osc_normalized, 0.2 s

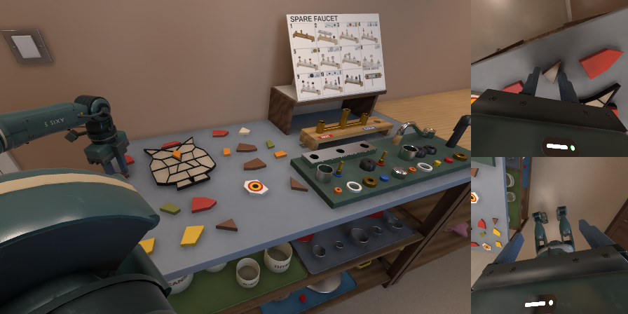R 349 -46 352, 0 0 -100, 0 -100 0, 110. L 207 675 21, 1 0 -100, 84 54 1, 37. Base. Head 45 34. Camera 92 62 435, 58 58 -57, 71 -71 0

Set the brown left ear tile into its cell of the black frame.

[0.000, 0.000, 0.000, 0.000, 0.000, 0.000, -1.00, -0.002, 0.004, -0.007, 0.000, 0.000, 0.000, 0.58, 0.000, 0.000, 0.000, 0.000, 0.000]
